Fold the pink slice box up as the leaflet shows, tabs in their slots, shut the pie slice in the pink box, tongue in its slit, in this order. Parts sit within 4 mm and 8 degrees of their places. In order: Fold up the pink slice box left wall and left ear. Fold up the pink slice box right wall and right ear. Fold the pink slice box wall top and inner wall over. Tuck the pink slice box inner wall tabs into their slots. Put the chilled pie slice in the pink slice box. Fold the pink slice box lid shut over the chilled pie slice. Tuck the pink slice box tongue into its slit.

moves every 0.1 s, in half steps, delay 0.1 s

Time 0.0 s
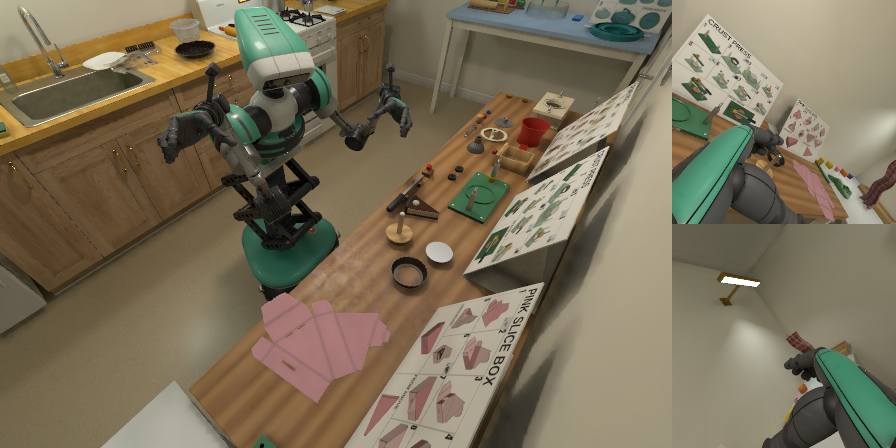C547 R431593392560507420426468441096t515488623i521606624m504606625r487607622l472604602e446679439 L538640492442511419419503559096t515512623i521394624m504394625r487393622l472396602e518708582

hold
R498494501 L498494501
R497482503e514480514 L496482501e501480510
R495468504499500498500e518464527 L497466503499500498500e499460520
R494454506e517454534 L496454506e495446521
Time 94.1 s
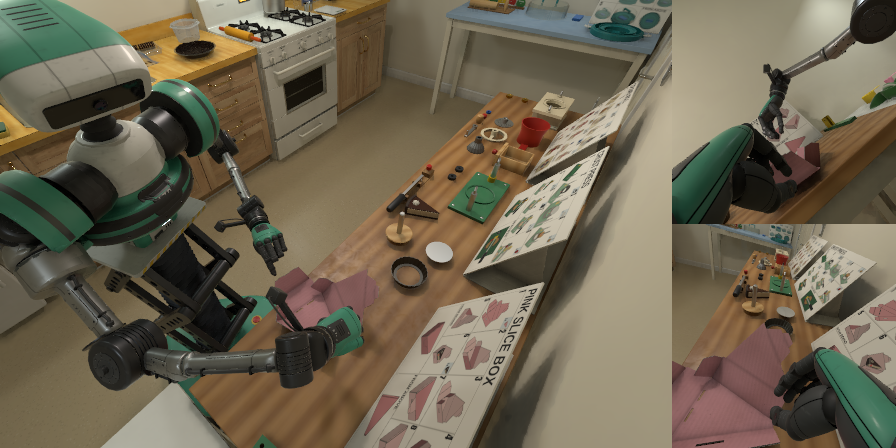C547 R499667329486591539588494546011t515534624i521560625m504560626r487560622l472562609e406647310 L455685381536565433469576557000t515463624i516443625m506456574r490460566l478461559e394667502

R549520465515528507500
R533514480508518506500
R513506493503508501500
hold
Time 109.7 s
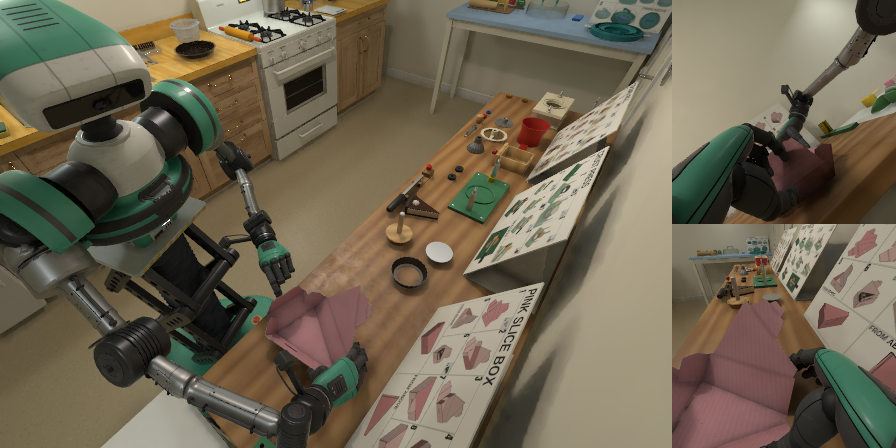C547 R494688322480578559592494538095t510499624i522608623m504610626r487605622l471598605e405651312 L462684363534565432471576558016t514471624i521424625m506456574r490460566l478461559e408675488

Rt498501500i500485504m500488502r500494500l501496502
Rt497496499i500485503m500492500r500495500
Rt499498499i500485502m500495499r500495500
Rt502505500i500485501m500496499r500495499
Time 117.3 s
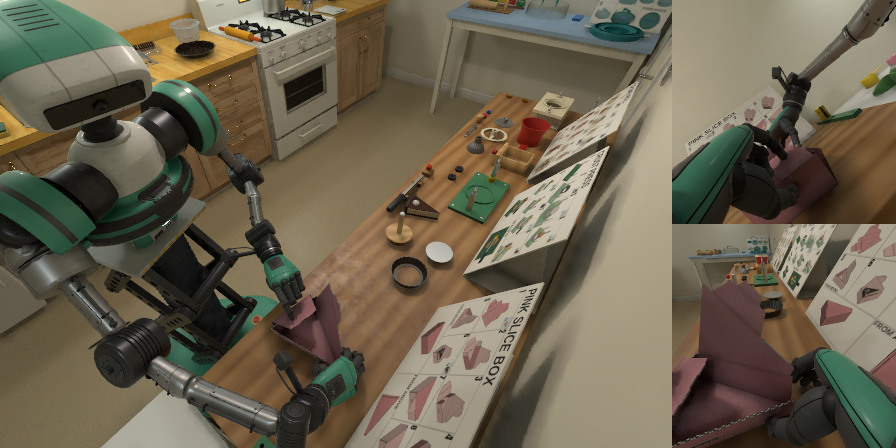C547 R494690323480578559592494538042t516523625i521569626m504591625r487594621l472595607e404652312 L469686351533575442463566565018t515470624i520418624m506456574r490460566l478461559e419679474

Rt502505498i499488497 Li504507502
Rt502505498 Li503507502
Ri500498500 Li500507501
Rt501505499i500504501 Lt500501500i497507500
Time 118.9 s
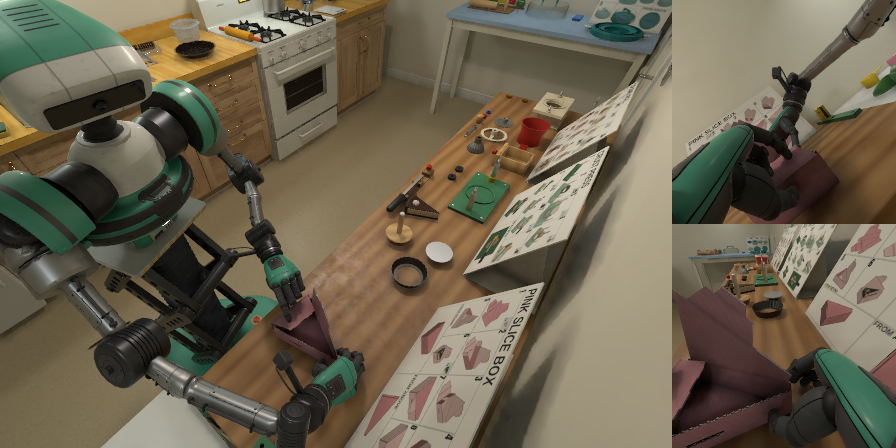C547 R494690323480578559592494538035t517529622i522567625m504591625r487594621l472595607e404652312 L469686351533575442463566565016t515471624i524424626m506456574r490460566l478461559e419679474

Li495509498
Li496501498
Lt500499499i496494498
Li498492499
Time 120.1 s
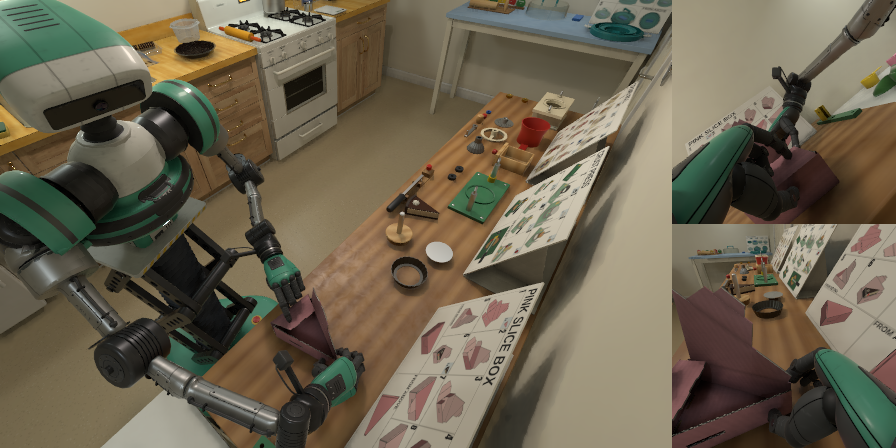C547 R494690323480578559592494538035t517529622i522566625m504591625r487594621l472595607e404652312 L469685351533575442463566565017t515472625i525424627m506456574r490460566l478461559e419679474

Lt500498500
Lt500498499
L501500497505498502500t501497499
L501502491516496509500
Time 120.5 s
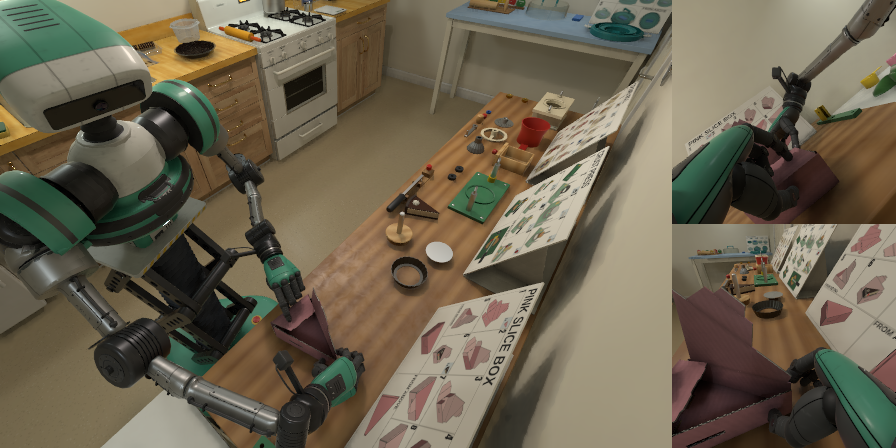C547 R494690323480578559592494538035t517529622i522566625m504591625r487594621l472595607e404652312 L469686351532576443462565566015t515470624i525425627m506456574r490460566l478461559e419679474

L502502487522494513500t501497499
L503502486525492517500
L503502486524492515500
L502502489521494512500
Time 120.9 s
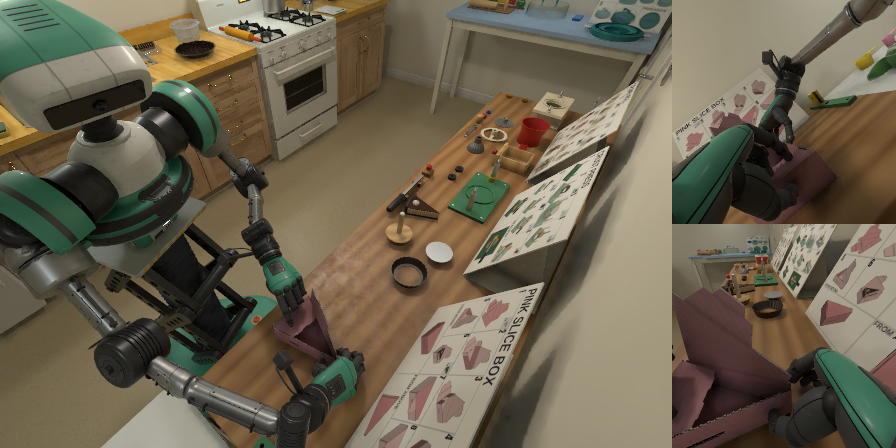C547 R494690323480578559592494538035t517529622i522566625m504591625r487594621l472595607e404652312 L470687349526587459452549573013t515468623i524425627m506456574r490460566l478461559e425678466

L501502491519496510500
L503502490517496511500
L503504490517496513500
L504506492522496513500
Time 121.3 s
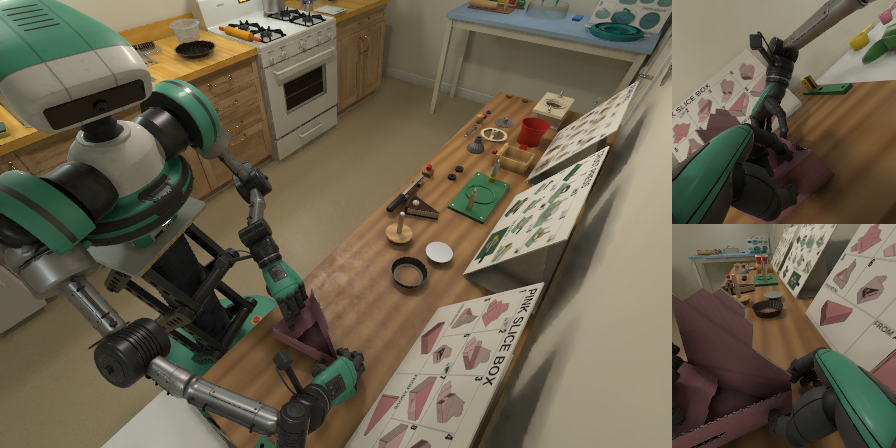C547 R494690323480579559592494538035t517529622i521566625m504591625r487594621l472595607e404652312 L470687348519594471446535577013t515469623i524426627m506456574r490460566l478461559e429677459

L504510492524496515500t499504502
L504510492525496517500t499507503e529482456
L504510492526498518500t499507503e540474462
L504510492523498517500t500501500e547466466
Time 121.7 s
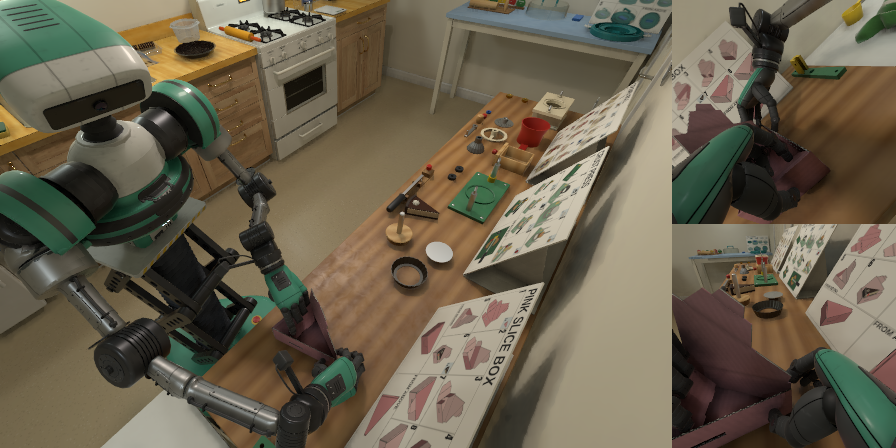C547 R494690323480578559592494538035t517529622i522566625m504591625r487594621l472595607e404652312 L470689347508599489441514580020t514475626i524426627m506456574r490460566l478461559e435674450

L502508495520498514500t500497499e541470473
L501502497512498509500t501496498e522482484
hold
Lt500497499
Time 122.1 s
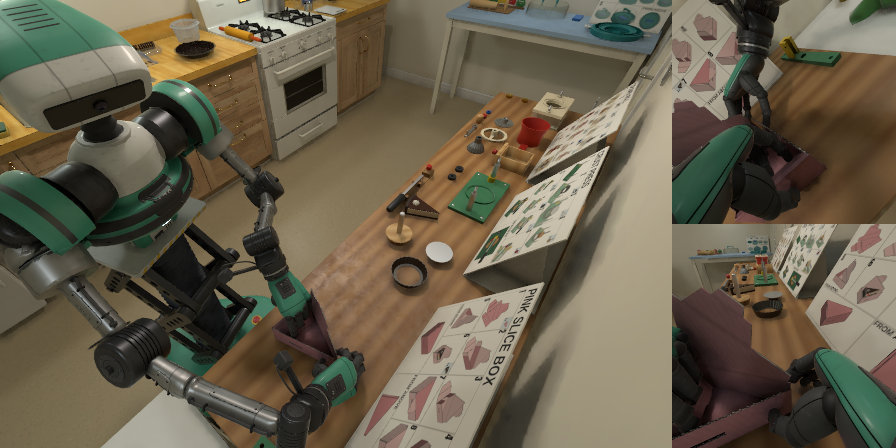C547 R494690323480578559592494538035t517529622i522566625m504591625r487594621l472595607e404652312 L470690346501600498440502580017t515473625i524426627m506456574r490460566l478461559e440669446

Lt500496499
L498500501t501491498i493509498m500500499r500500499
L494500502500498500500t502479493i494522493m500500497r500500497l501500498
L491500503500496500500t504468486i498532487
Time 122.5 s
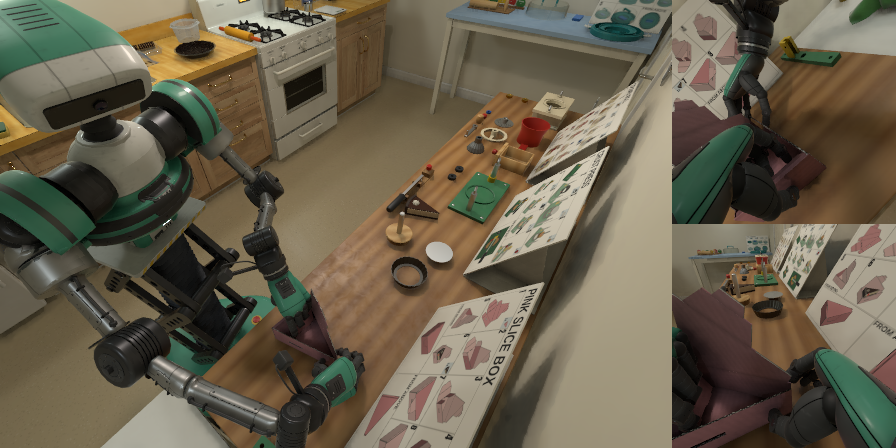C547 R494690323480578559592494538034t517530622i522566625m504591625r487594621l472595607e404652312 L469690347501600498439502579007t516467623i518434625m506456573r490460565l479461559e440670446

L491498503500494500500t503471487m500500497r500500497l501499497
L491498503t502470486i501520492m500500497r500500497
L494500500500498500500i499519492m500500497r500500497l500500498
Lt500471486i499521491m500500497r500500497l500500498
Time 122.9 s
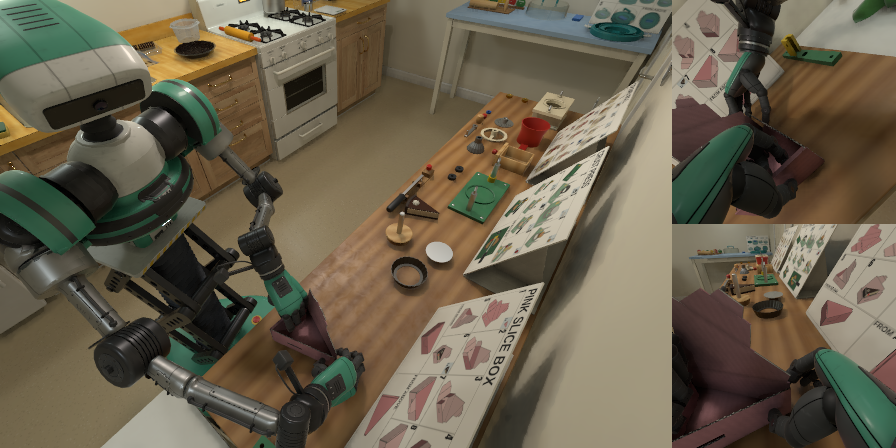C547 R494690323480578559592494538034t517529622i521566625m504591625r487594621l472595607e404652312 L468690347501600498437502577000t516461622i520439623m506456569r491460561l479460556e439670446

L500500500t501472486i500523490m500500497r500500497l500500498
Li501523490m500500497l500499498
Lt501472486i500518492m500500497r500499497l500499498
Ll500499498
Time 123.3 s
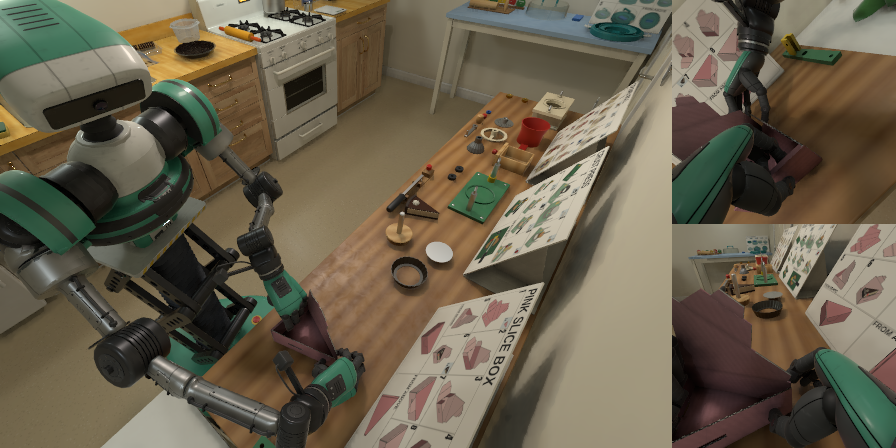C547 R494690323480578559592494538034t516530622i521566625m504591625r487594621l472595607e404652312 L468691347501600498437502577000t515459622i518443622m506455565r491460558l479459553e439670446

Li502519491m500500498
Lt503474487i504521490r499499499l500499499
hold
hold
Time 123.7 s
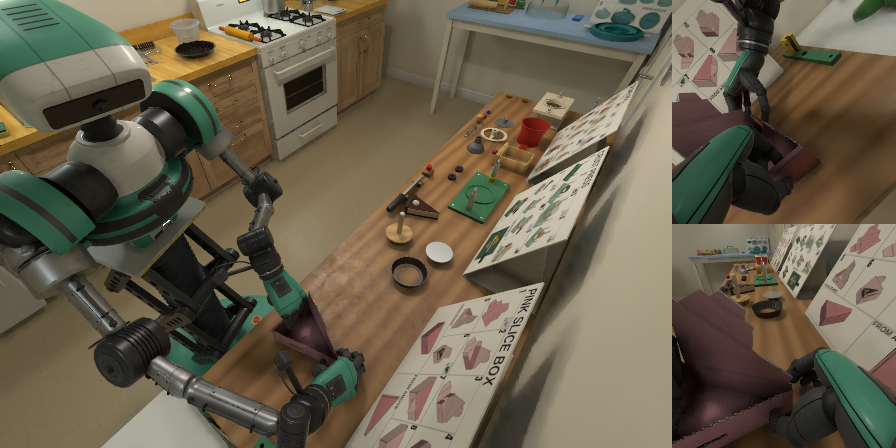C547 R494690323480578559592494538034t516530622i521566625m504591625r487594621l472595607e404652312 L467690347501600498437502577000t513458622i516443622m506455563r490458556l478458551e439670446

L502502499t502473486r500498499
L502506499
L502508499
L500508500
L500512500
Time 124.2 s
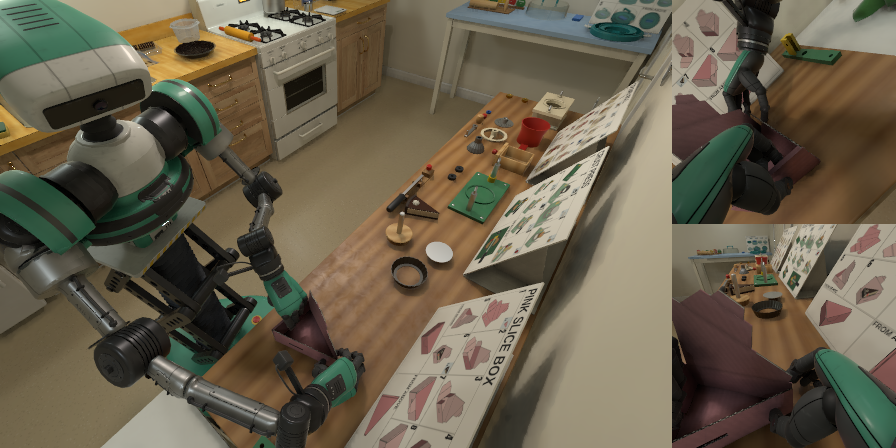C547 R494689323481579559592494538034t516530622i521566625m504591625r487594621l472595607e404652312 L468691347501600498437502577000t512458622i516443622m506455563r490457556l478458551e439671446

L502514499
L502514499t501474486i504522489
hold
hold
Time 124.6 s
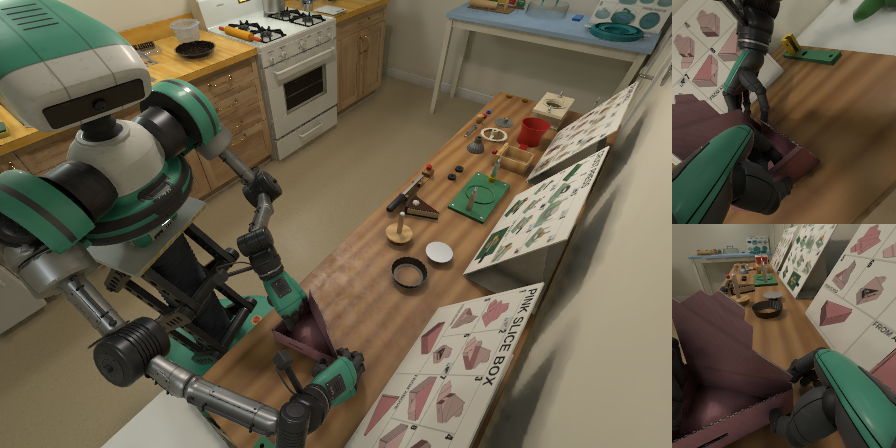C547 R494689323481579559592494538034t516530622i521566625m504591625r487594621l472595607e404652312 L468691347501600497436503577000t512458622i518443622m506455563r490457556l478458551e439671447

Lt500486494i501511495
Lt499500500i499500500
Lt500501500i499499500
Lt500501500i500498500
L501506502t500500499
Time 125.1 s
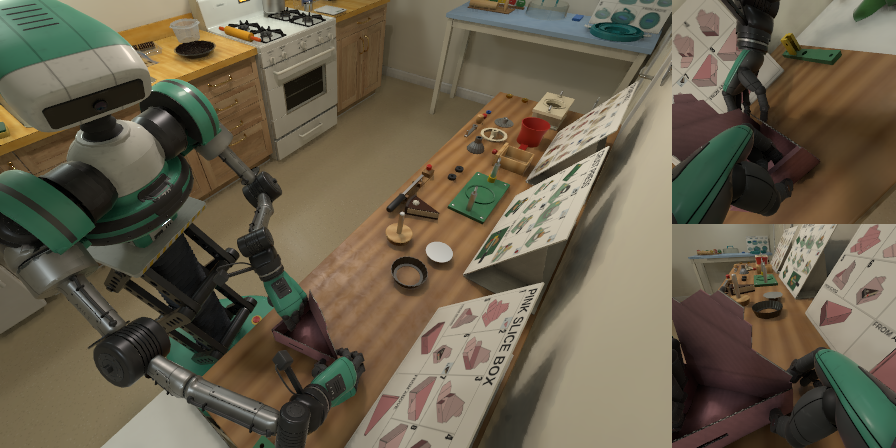C547 R494689323480579559592494538034t516530622i521566625m504591625r487594621l472595607e404652312 L468692347501600498437503577000t512461622i517442623m506455561r490457556l478458551e439671446

L501498502
L500492500i500501500
L502484499i500502500m500500502
L500470500i500504500e516488496
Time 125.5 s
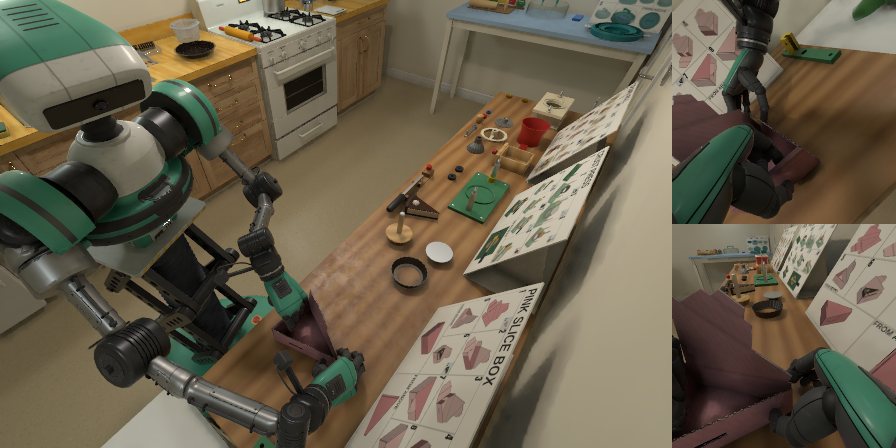C547 R494690323480578559592494538034t516530622i522566625m504591625r487594621l472595607e404652312 L468691347501600498437502577000t512463622i517441622m506455562r490457556l478458551e439670446

L498456501e531476497
L499448503t500497500e534472494
L498444501t500497499i500503499m500500499
L498456501501508497500
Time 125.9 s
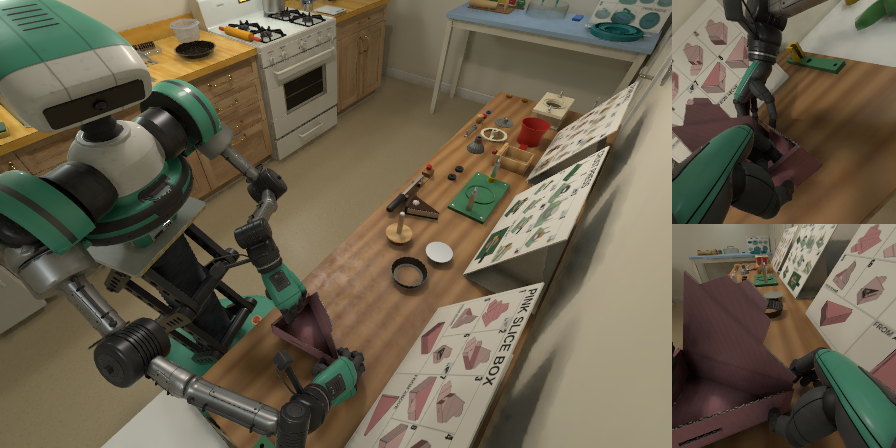C547 R494690323480578559592495538033t518530622i522565625m504591625r487594621l472595607e404652312 L468681347501600498437502577000t512462622i516442623m506455563r490457556l478458551e445666445

Rt501503499 L499476503500522494500i500504499
Rt501503499 L499492504501532491500t501497499i501505499
Rt501503499 L499498504501536491500
Rt501503499 L499498504499536492500i501506498
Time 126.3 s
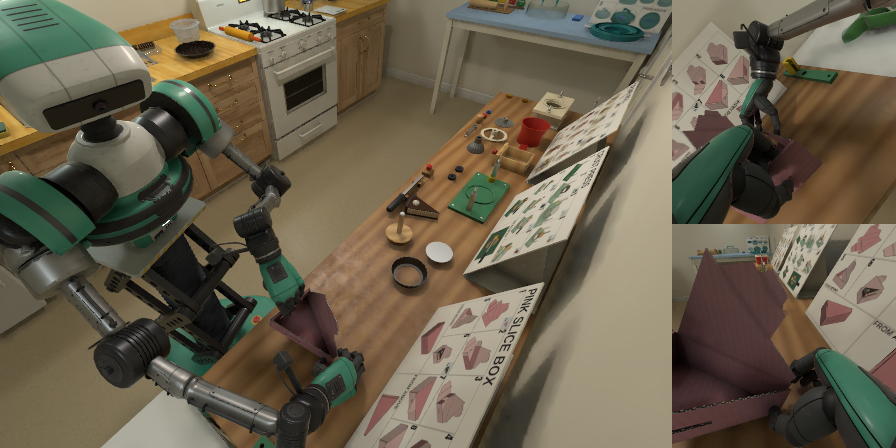C547 R494690323480578559592494538030t518533621i521564625m504591625r487594621l472595607e404652312 L468677348506600498451504587000t512462622i516442624m506455562r490457556l478458551e448664447

Rt501503498 L499498503499534492500
L499498503501534491500t499495499i501507497
Rt500502499 L499498504501536491500t498494498i501508497
Rt500503499 L499498504499536492500
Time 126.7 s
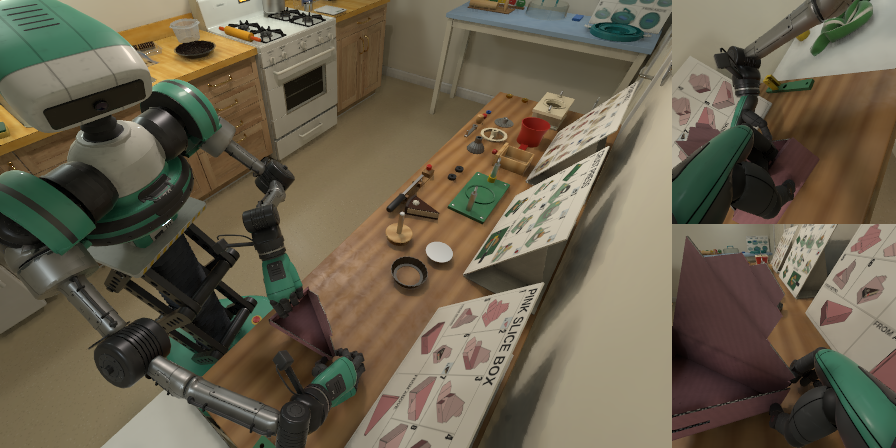C547 R494690323480578559592494538028t519535620i521564625m504591625r487594621l472595607e404652312 L468676348511599497475506597000t514463622i516441624m506455562r490457556l478458551e450662451

L499498503499536492500t497493497i501509496
L501496502499536490500t497492497i502510496
L499496503499536490500t495491496
L499496503499536490500t494489496i502511496
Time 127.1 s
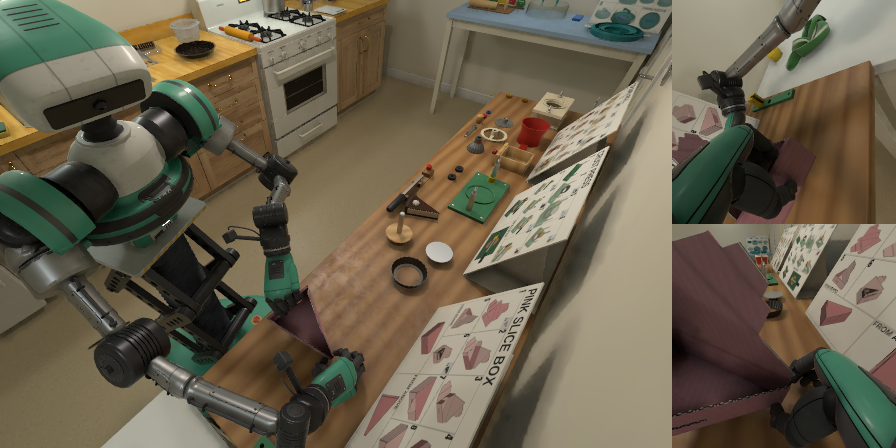C547 R494690323480578559592494538027t518536619i521564625m504591625r487594621l472595607e404652312 L468676349517598493502507600000t515464622i516442623m506455562r490457556l478458551e452659454

Rt501502499 L500500506501536491500t496489496i502510496
Rt501503498 L499498504499536492500
L499500504499536492500t495488495i502511495
Rt501503498 L499498504501536491500i502512495
